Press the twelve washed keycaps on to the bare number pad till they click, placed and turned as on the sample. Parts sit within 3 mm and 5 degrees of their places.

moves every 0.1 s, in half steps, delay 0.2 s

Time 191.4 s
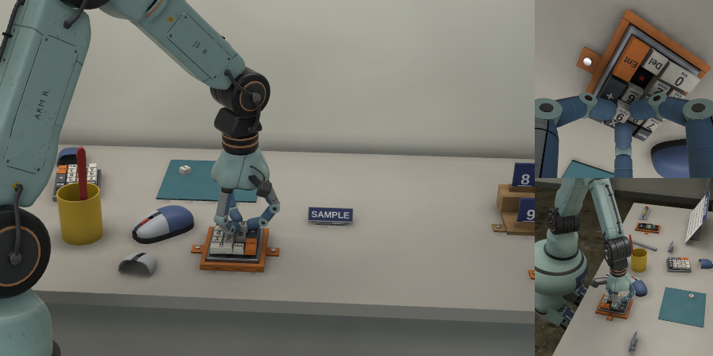C527 R494698575500600500400500508016t500483632i514507633m486507633e439578537

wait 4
Ri499500500m501500500
Rt500498500i502501500m498501500
Rt500496500i503502500m497502500
hold
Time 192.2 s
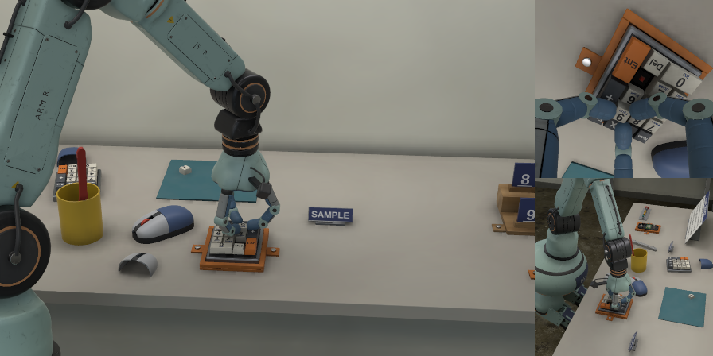C527 R494698575500600500400500508016t500483632i514507633m486507633e440578537

Rt500499500i503502500m497502500
hold
Rm499501500
R500498500
R500494500
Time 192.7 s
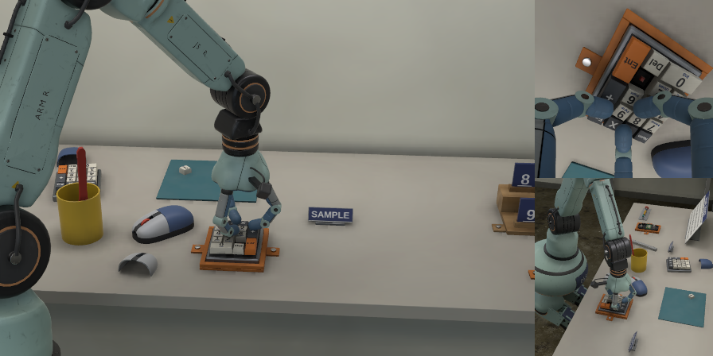C527 R494698575500600500400500508024t500480632i517510633m482510633e440578537

R500494500
hold
hold
Rt500505500i495498500m505498500
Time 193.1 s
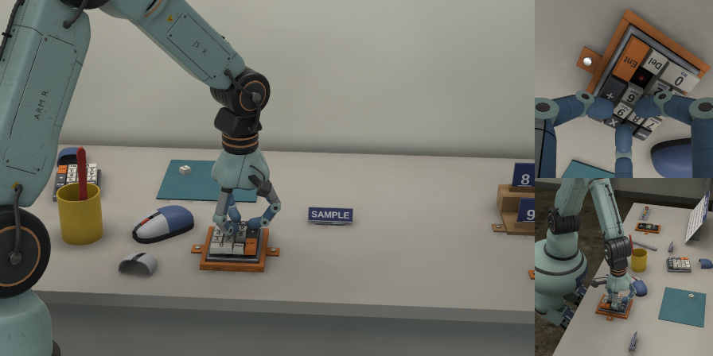C527 R494697575500600500400500508024t500480632i518510633m482510633e439578537

hold
Ri495497500m505497500
Rt500504501i495497500m505497500
Ri495497500m505497500
Rt500504500i495497500m505497500
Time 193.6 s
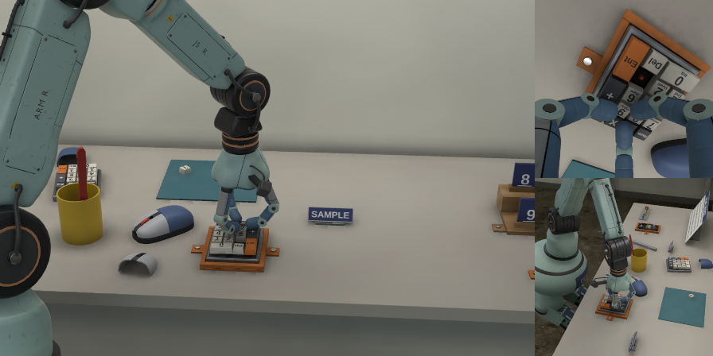C527 R494697575500600500400500508014t500485632i513508633m487508633e439578537

Rt500505500i495497500m505497500
Rt500505499i495497499m505497499
Rt500505500i495497500m505497500
Rt500505499i496498499
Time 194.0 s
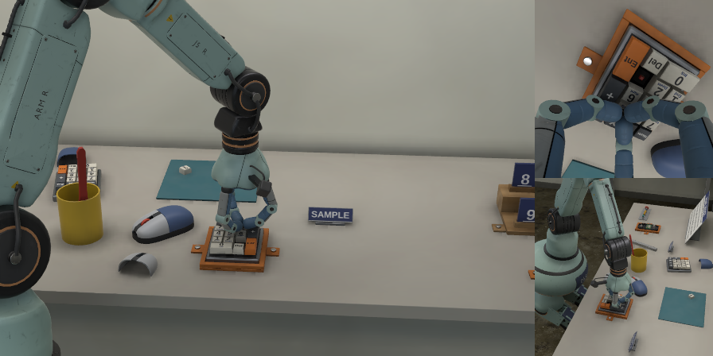C527 R494697575500600500400500508002t500490633i508504633m493504633e439578537

Rt500503498i496498497m504498497
R502500500t500504498i495497496m505497496
R504502499i494497496
R502504498
R500506500500498500500
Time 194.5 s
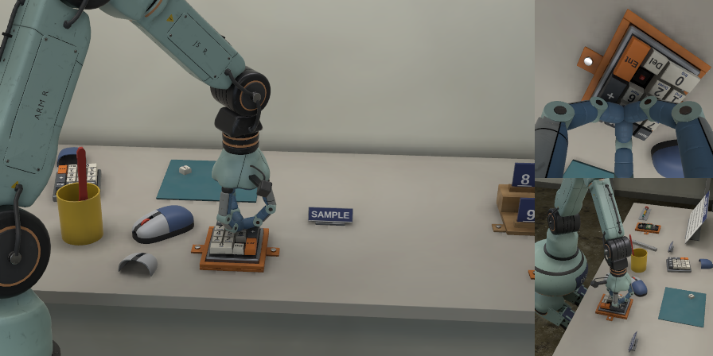C527 R494697575500600500400500508000t500492633i507503634m494504634e439578537

R500506500500488500500
R500504500500480500500t500503498
R500504500500486500500
hold
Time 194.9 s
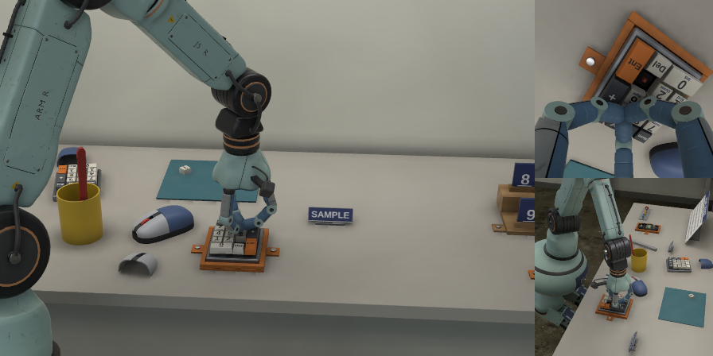C527 R494698575500600501400500502000t500493633i507503634m493504634e440578537

R500494500
R500484500
R500478500i495498496
R500476500
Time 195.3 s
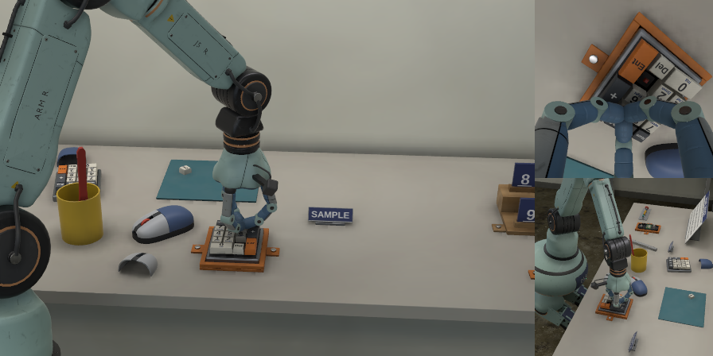C527 R494697575500600500400500498000t500493633i507503634m493504634e439578537

R500484500
hold
hold
Rt500502498
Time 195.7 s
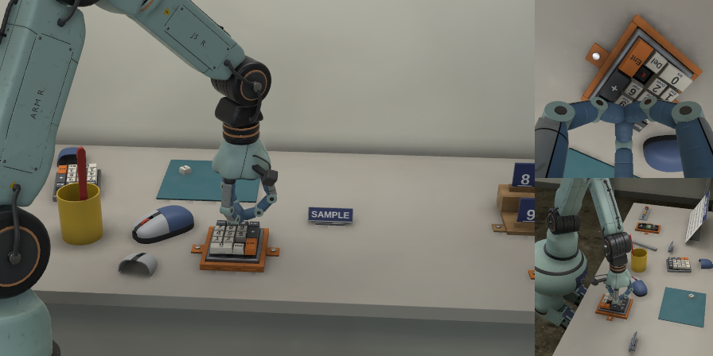C527 R494693575500600500400500498000t500493633i507503634m494504634e438576535

R500502500
R500516500
R500528502
R500530502
R500524500
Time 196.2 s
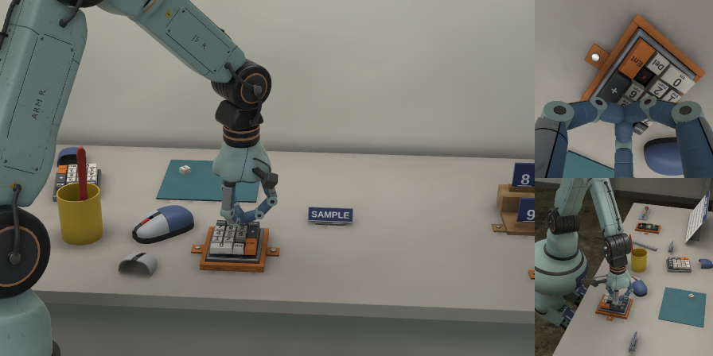C527 R494695575500600500400500498000t500492633i507503634m494504634e438577536

R500520498
R500522498i495499497
R500524498t500509494i486493490m514492490
R500524498t500516487i477488479m523488479
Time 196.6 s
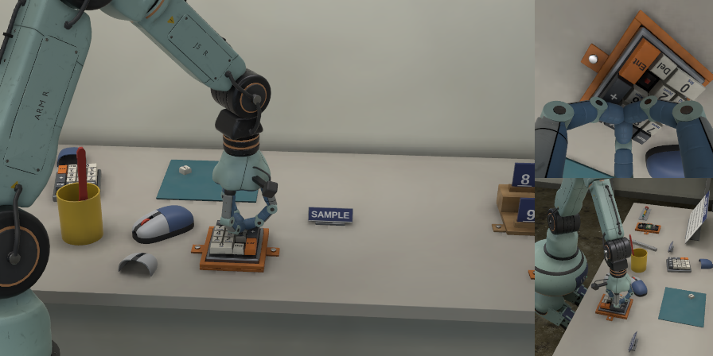C527 R494698575501600501400501498000t500493632i507503632m493503632e440578538

Rt500519484i474486473m526485473
R500518498t500519485
R500500498
R500482498
R500480500t500519484i474486473
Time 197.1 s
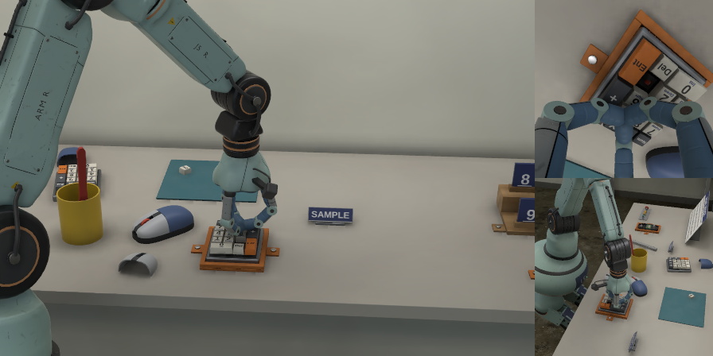C527 R494699575500600501400500498000t500494630i506503631m495503631e440578538

hold
hold
hold
R494490509507496493500t500517486i477487476m523487476
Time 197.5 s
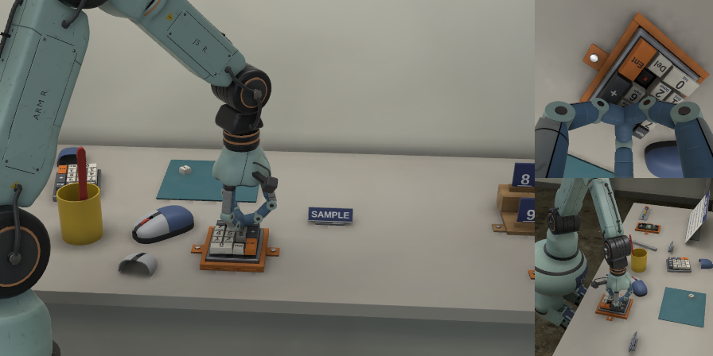C527 R494696575500600500400500498000t500494632i505503632m495503632e439577537

R488482522517490485500t500505493i489494488m510494488
R476478547527484474500t500491499i506504498m494504498
R466476571534480467500t500485501i513508500m487508500
R456476594536474469500
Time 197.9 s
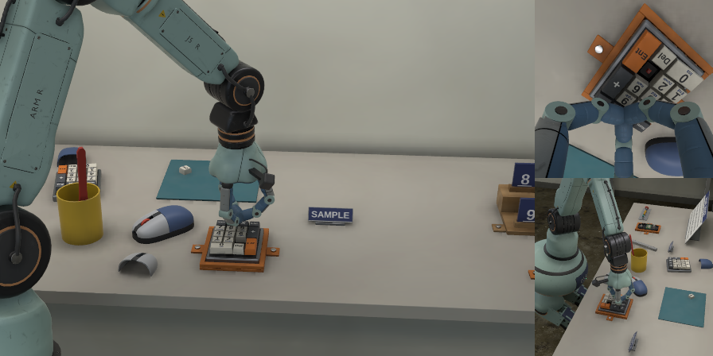C527 R493694578505600506400506495000t500494632i505503632m495503632e435575535

R449480609531470475500t500492502
R450486615519468485500
R449492623510468491500i501501501
R449500623503468494500t500501500m500499500
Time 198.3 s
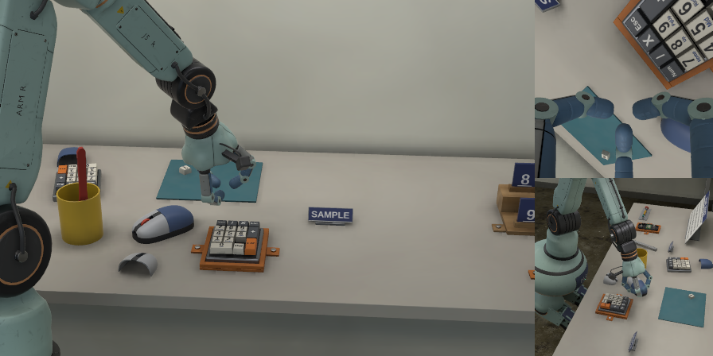C527 R485689598523592532406530481023t500480633i517510632m483510632e426572531

R449508625496468497500i499500500m501500500
R451520624483468503500
R454532614470470509500
R467544590459474513500
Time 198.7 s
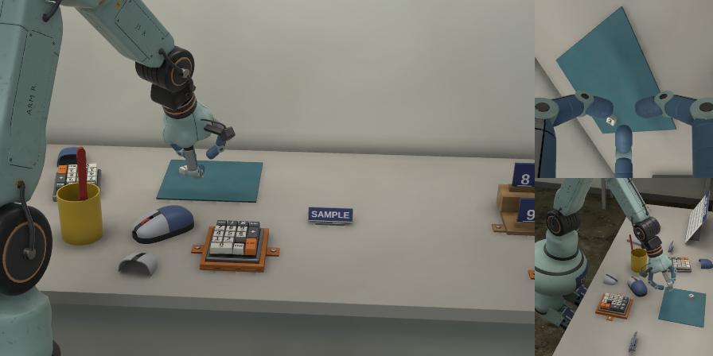C527 R474689624519590539415535461025t500480633i518511633m482510632e428577541

R477548563455480515500
R488540536461486514500
R495528515470492511500
R499514504485496506500
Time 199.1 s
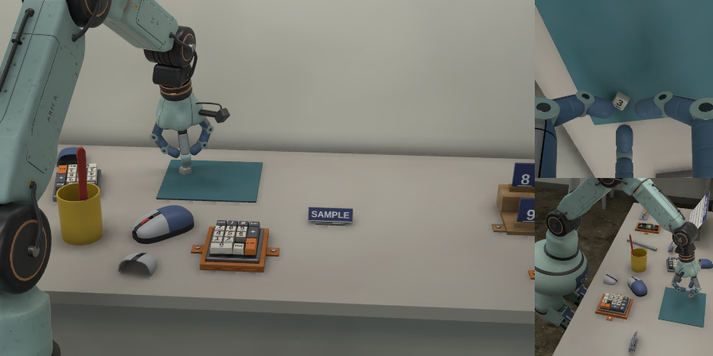C527 R466697643505599514423513438024t500480633i517510632m483510632e433594563

hold
R500500500500500500500
hold
hold
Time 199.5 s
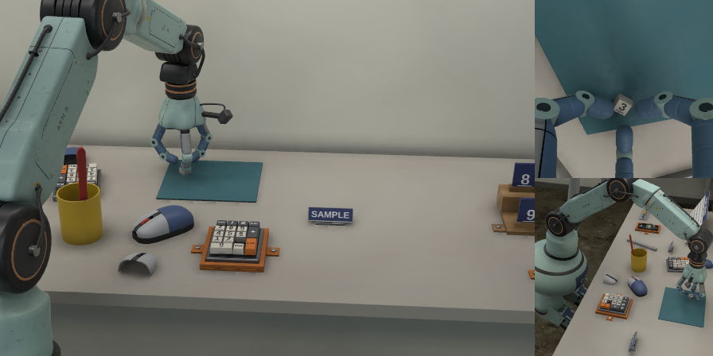C527 R465701645500600500425500434024t500480633i517510632m483510632e435603570

R502510500
R502518500
R500518500
R500512500
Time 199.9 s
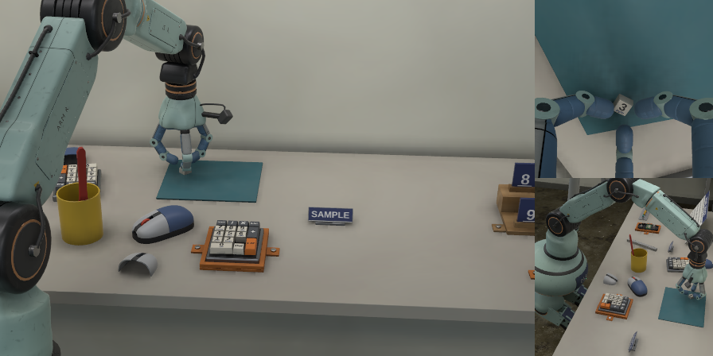C527 R465702645500600500425500434024t500480633i517510632m483510632e436604571

hold
hold
hold
Rt500505500i496497500m504497500
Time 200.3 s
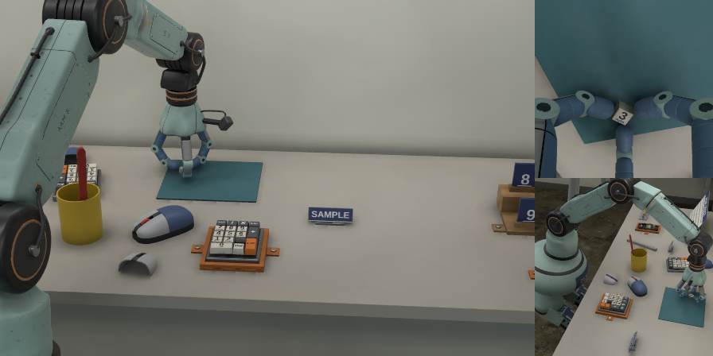C527 R465705645500600500425500434024t500480633i517510632m483510632e436605571

hold
Rm504497500
Rt500504500i496498500m504497500
Rt500500499i499499499m501499499
hold
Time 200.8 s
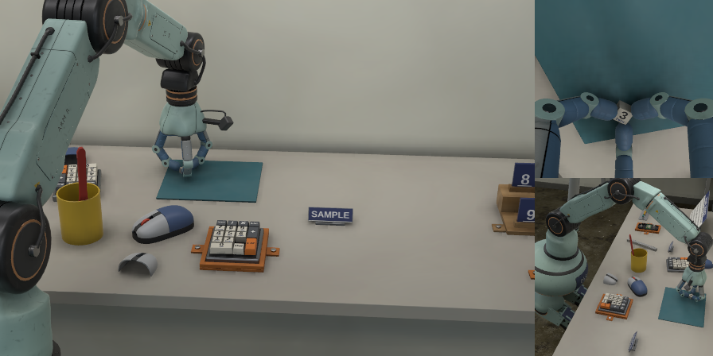C527 R465705645500600500425500434016t500485633i514508633m486508633e436605571

R500496500
R500484500i499500499m501500499
R501472496502510500500
R501468492508526499500
R505466481515548496500
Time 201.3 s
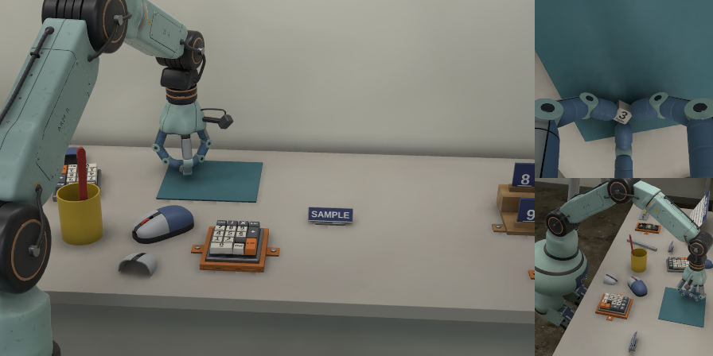C527 R465703645500600500425500434016t500484632i514508632m486508632e436604571

R512458464523570496500
R517458446531584499500
R521464435536590502500
R522472431537590506500
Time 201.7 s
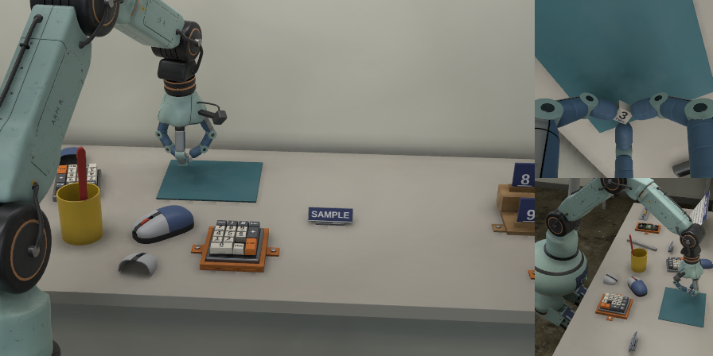C527 R467696641504599510407507463016t500484632i514508632m486508632e434594562

R522476429536590512500
R524482427534590516500
R524486427531590521500
R524490427524586524500
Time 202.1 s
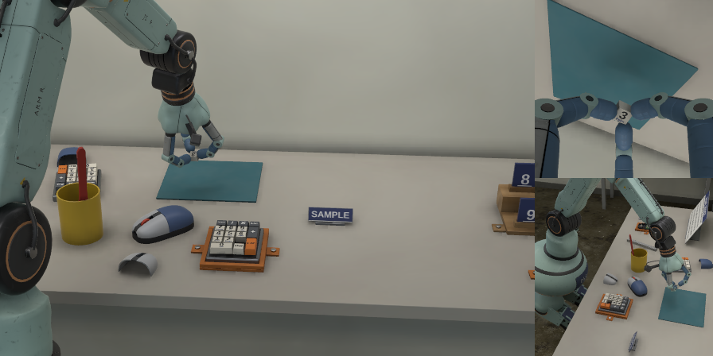C527 R471689627514594532405503531017t500484632i514508632m486508632e429579544

R526494429517586529500
R528496428515588533500
R526498429515586531500m501499499
R526500429515584529500i499499499
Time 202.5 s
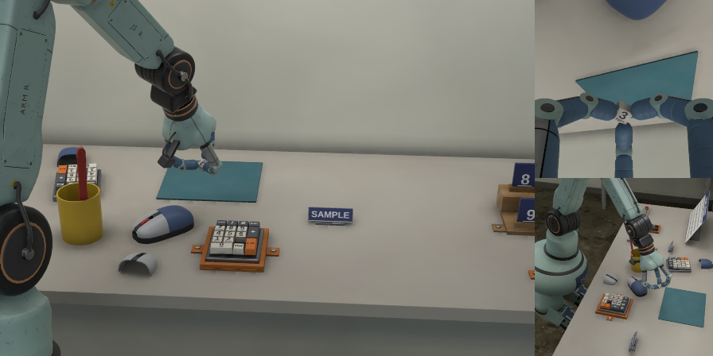C527 R477686611521590539446477581017t500484632i514508632m486508632e425573533

R526502427515586531500
R526504427511588532500
R526508429505588533500
R527512434500588535500
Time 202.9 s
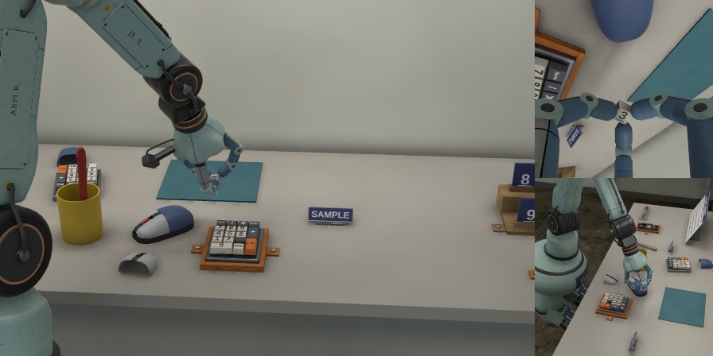C527 R482686598524590536503462592016t500484632i514508632m486508632e423570527

R528514432496590536500
R527518434492590535500
R527522436488590533500
R523526445485582528500
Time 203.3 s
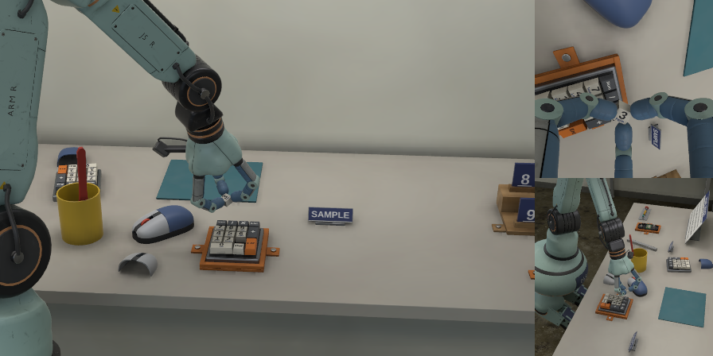C527 R489688580519596522574471561016t500484632i514508632m486508632e425570526

R519528459484570524500
R513526474487552518500
R506520487490534512500
R503512496493516507500
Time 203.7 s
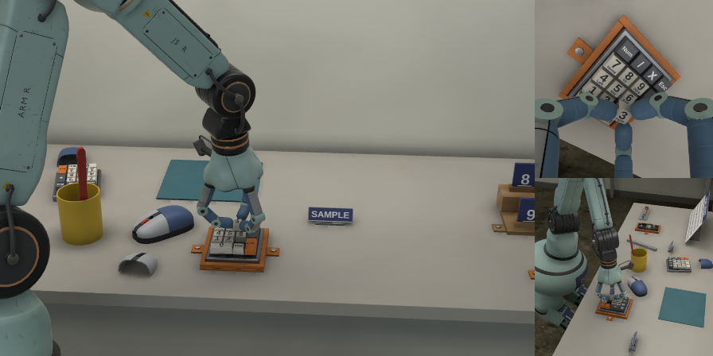C527 R493693568506600506599494508016t500484632i514508632m486508632e433573530

R500504500497506504500
hold
hold
hold
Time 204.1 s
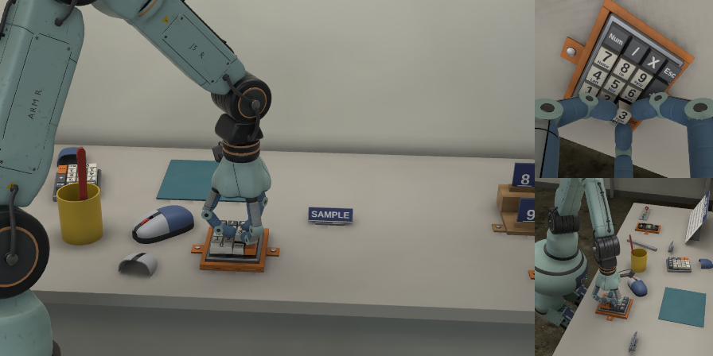C527 R494696566500600500600500492016t500484632i514508632m486508632e438575533

R498506500
R498510500
R498508500
R500506500
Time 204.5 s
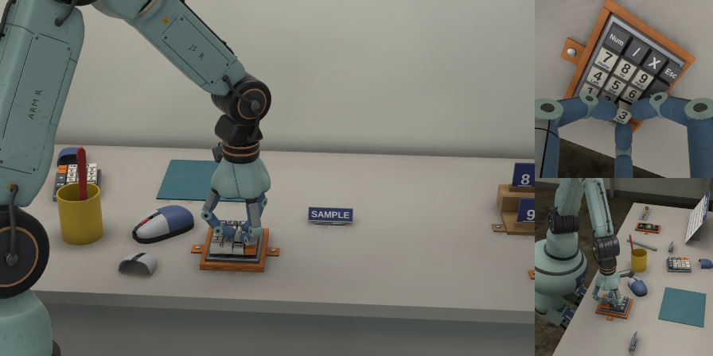C527 R494697566500600500600500492016t500484632i514508632m486508632e438576533

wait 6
Ri499500500m501500500
Rt500498500i502501500m498501500
Rt500497500i503502500m497502500
hold
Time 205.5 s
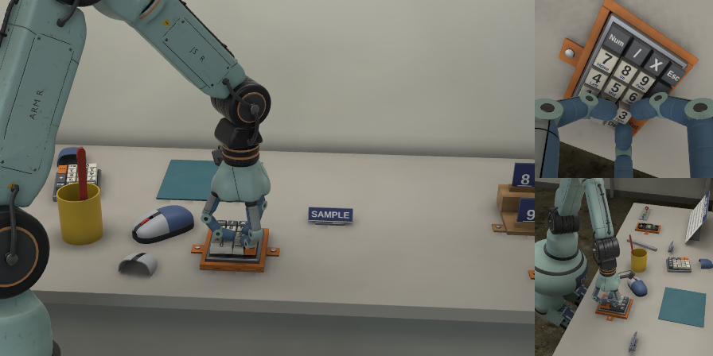C527 R494698566500600500600500492016t500484632i514508632m486508632e438576534

Rt500498500
R500498500
R500494500
R500494500
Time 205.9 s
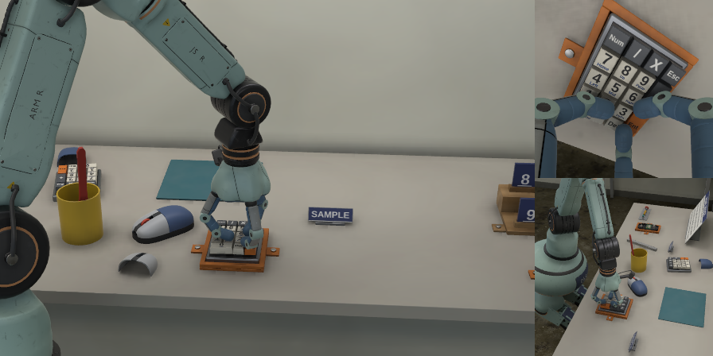C527 R494698566500600500600500492023t500481632i517509632m483509632e438576534

hold
hold
Rt500505500i496498500m504498500
hold
Ri496498500m504498500
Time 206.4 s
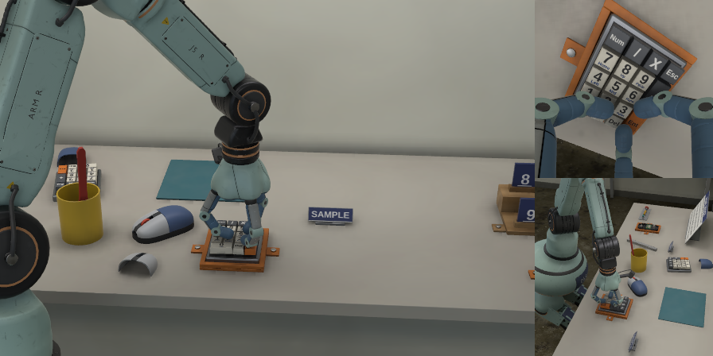C527 R494697566500600500600500492023t500480632i517510632m483510632e438576533

Rt500504500i496498500m504498500
Ri496498500m504498500
Rt500504500i496498500m504498500
Rt500504500i496498500m504497500
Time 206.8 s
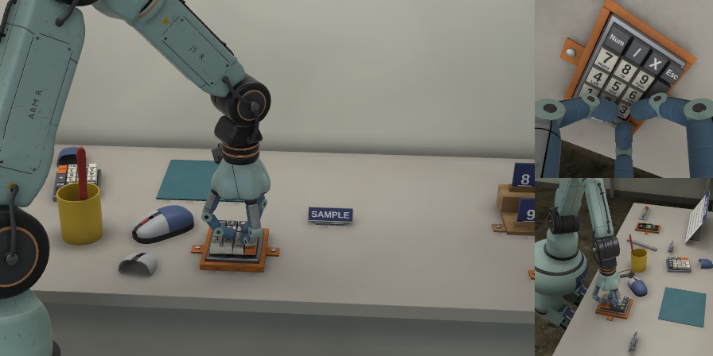C527 R494697566500600500600500492014t500486632i513507632m487508632e438576533

Rt500504500i496498500m504497500
Rt500504500i496498500m504497500
Rt500504500i496497500m504498500
Rt500504500i496497500m504498500
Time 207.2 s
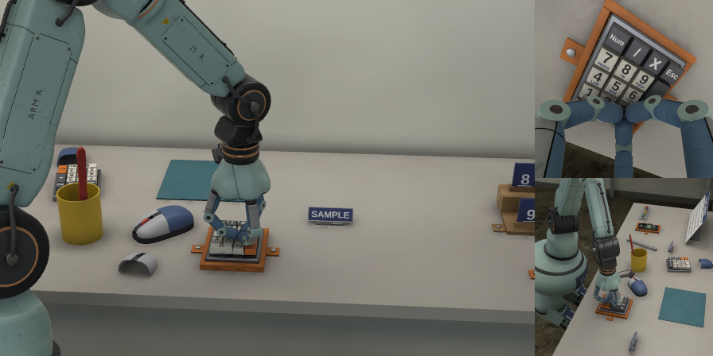C527 R494697566500600500600500492003t500490632i509505633m492505633e438576533

R498500500t500502498i497498497m504498497
R496502501t500503498i496498497m505497497
R498508502i496497497
R500514500
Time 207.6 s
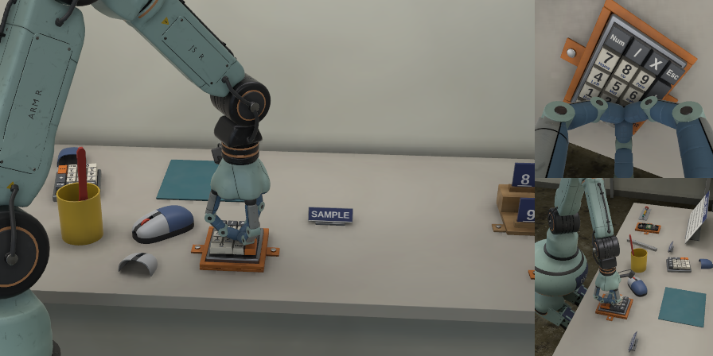C527 R494697566500600500600500492000t500492633i507504633m493504634e438576533

R500516500
R498520500t500506496i491495494m509496494
R498522500t500513490i482490484m518491484
R498522500t500519484i475486474m525486474
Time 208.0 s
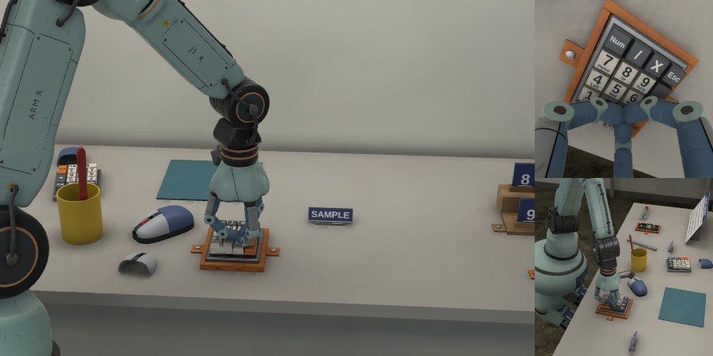C527 R494698566500600500600500492000t500493632i507503633m493503633e438576534

R498522500t500520484i474486473m526486473
R498518500t500519485i476486475
R498500500m525486475
R498482500
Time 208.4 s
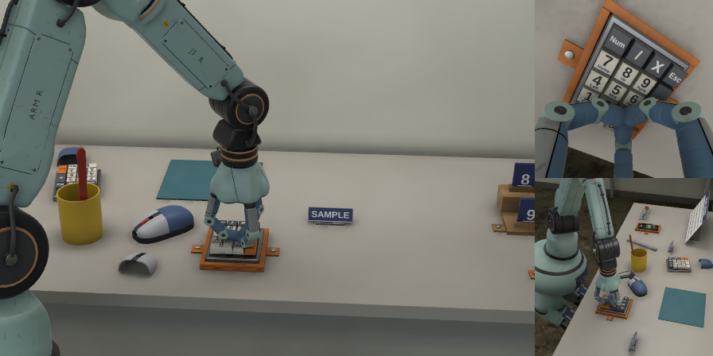C527 R494699566500600500600500492000t500494630i505503631m494503631e439576534

R500480500i476486474m525486473
hold
hold
hold
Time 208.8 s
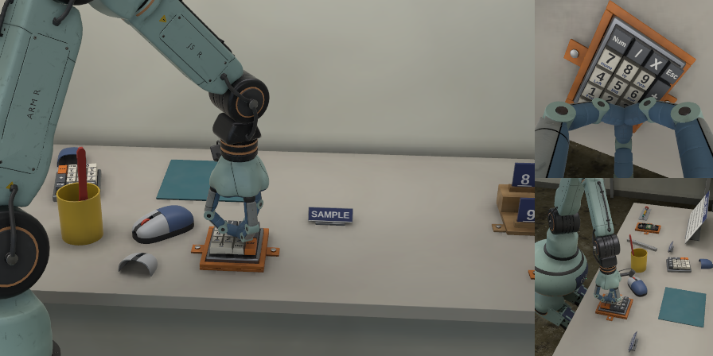C527 R493696566500600500600500492000t500495632i505503632m494503632e437575533

R500496500t500515486i479488477m522488477
R500488500t500499496i495497491m506497491
R498476498500500498500t500481502i516509501m485509501
R496462497503500494500t500476503i524514502m477515502
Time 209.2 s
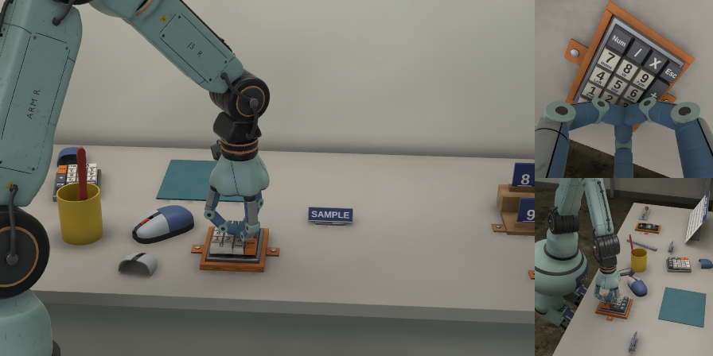C527 R493695566500600500600500492000t500494631i505503632m494503632e437575533

R493448493510500489500t500477506i522514504
R488442488514500486500t500486501
R483438483520500479500t500494500i506503501m494503501
R477438480523500473500i502500500m498500500
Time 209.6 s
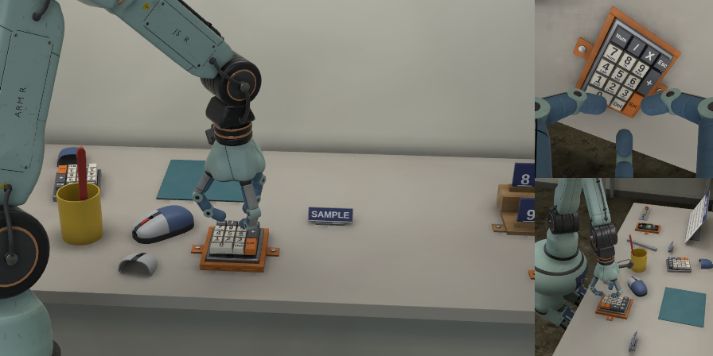C527 R493686565505600505600495492043t500471634i525515633m475515633e431572528

R475442478525500470500
R475450478527500472500
R481464483522500475500
R488478488515500482500
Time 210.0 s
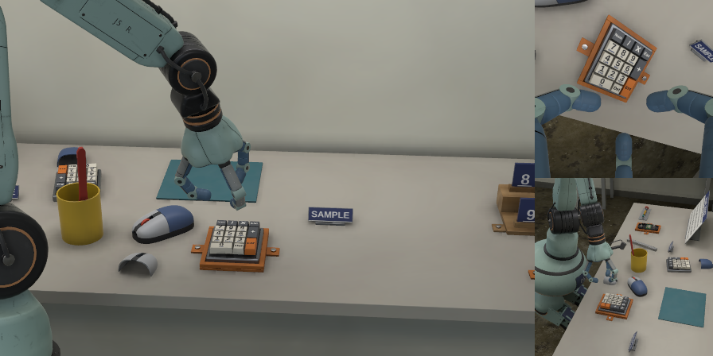C527 R488673561525594523597477489050t500467634i529516634m471516634e411566514

R495490495508500491500
R498496498
R500500500
hold
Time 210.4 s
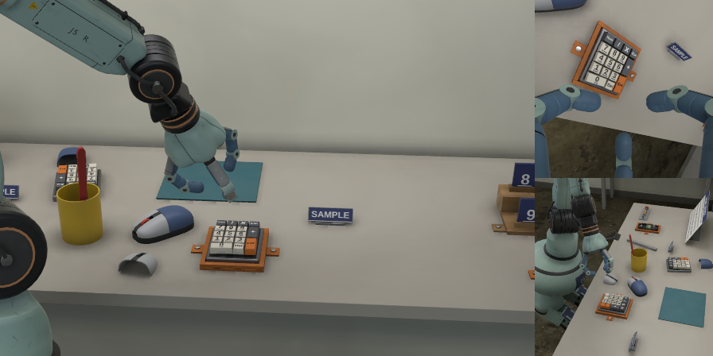C527 R486668559535588532594468486050t500467634i529516634m471516634e398566507

hold
hold
hold
hold
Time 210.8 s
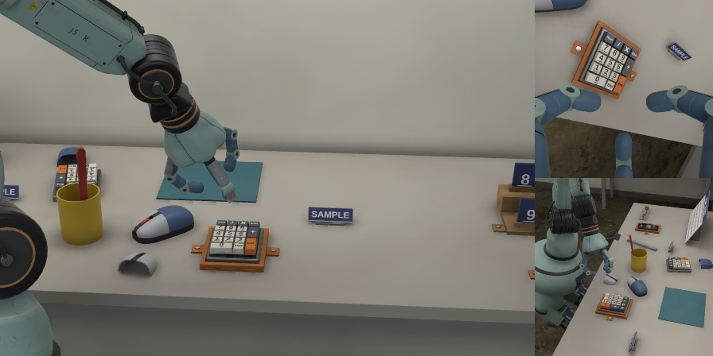C527 R486668559535588532594468487050t500467634i529516634m471516634e398566507

hold
hold
hold
hold
